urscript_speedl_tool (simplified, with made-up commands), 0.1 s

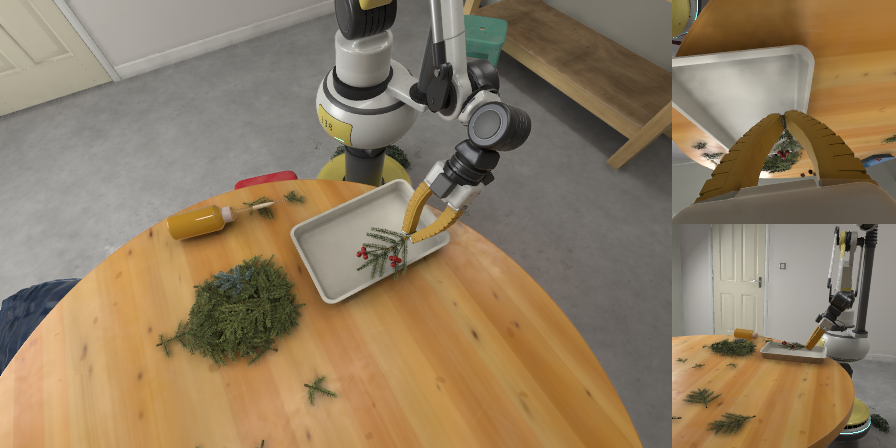R 135 583 302, -42 86 -29, 55 -1 -83, 3. Camera 649, -4 87 50, 100 4 0

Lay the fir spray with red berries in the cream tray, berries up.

speedl(in_tool([-0.077, -0.161, 0.050, -0.06, -0.07, -0.07]), a=5)
rq_move(255)
